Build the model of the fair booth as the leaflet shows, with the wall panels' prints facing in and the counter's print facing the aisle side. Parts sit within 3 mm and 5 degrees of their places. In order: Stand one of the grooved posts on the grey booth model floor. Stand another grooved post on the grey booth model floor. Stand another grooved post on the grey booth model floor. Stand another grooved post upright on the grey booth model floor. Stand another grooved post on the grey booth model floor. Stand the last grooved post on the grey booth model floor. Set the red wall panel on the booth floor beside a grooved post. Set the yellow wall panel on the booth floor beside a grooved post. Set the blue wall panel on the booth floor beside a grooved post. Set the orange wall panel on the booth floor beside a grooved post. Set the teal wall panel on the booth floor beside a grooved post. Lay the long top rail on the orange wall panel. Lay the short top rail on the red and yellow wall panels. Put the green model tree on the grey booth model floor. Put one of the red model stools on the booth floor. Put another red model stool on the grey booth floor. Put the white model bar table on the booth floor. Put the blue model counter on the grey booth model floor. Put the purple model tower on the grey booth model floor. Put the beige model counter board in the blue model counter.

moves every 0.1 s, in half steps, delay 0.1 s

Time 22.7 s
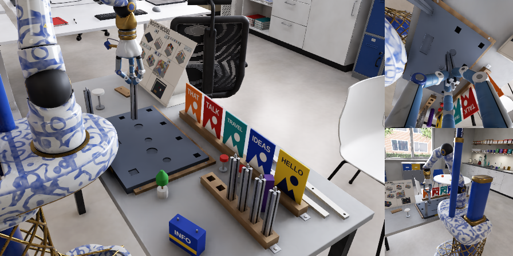C532 R446628532502600492584503553011t500491643i514506645m486506645e398521487

R438504572i468493479
R450508559t500506497
R469510539i468494478
R486510518t500505497
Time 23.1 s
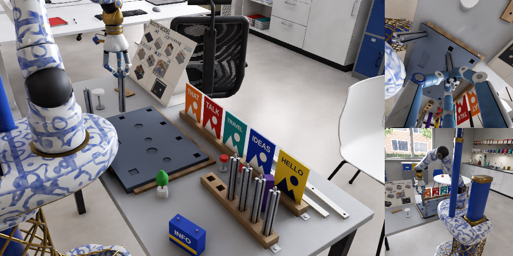C532 R433629546503600491584502553011t500491643i514506645m486506645e390527494

R495508507t500505497i467494478
R499504502m532494478
Rm533494478
Rt500504498
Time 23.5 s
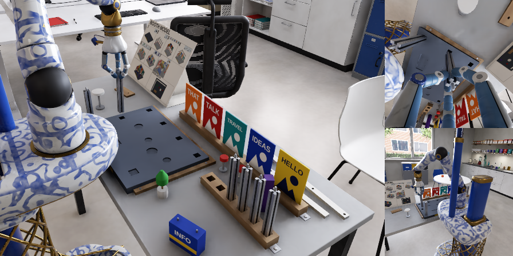C532 R432630548502600491584502553011t500491643i514506645m486506645e389528496

hold
hold
R501514498
R501530498499498497500
R501530498
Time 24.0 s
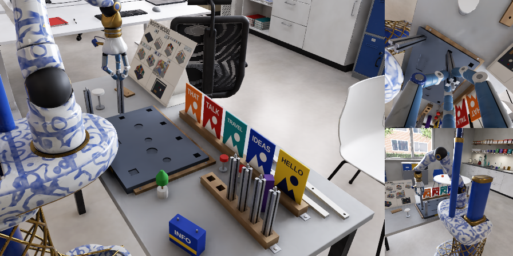C532 R432633548502600491584503554011t500491643i514506645m486506645e389528497

R501522498
R501512498
R500508500
R500504504
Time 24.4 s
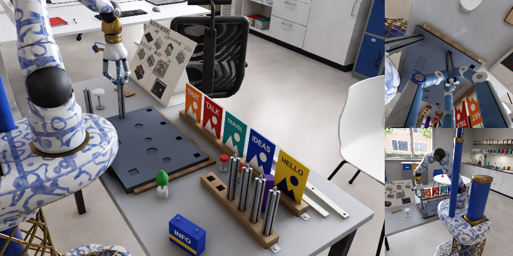C532 R432637548504600491584502554011t500491643i514506645m486506645e388530500

R501500507
R501500507t500503499
R501500507
R500502504
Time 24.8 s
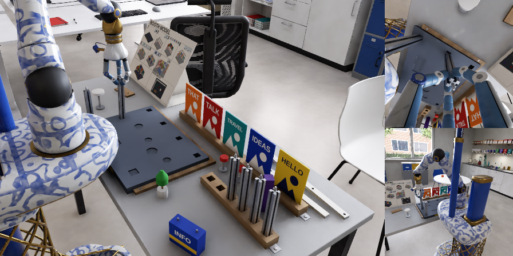C532 R433637549504600491584502554011t500491644i514506645m486506645e388531501

R500504500502500501500
R498506488507500499500
R497508477512500498500
R494508472514500497500e497478464
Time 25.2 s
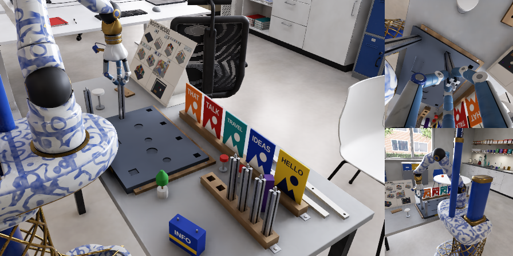C532 R432638548504600494584499554011t500491644i514506645m486506644e389530500

R495510474514500497500
R496512483
hold
Rt500516489i473487481m526487482
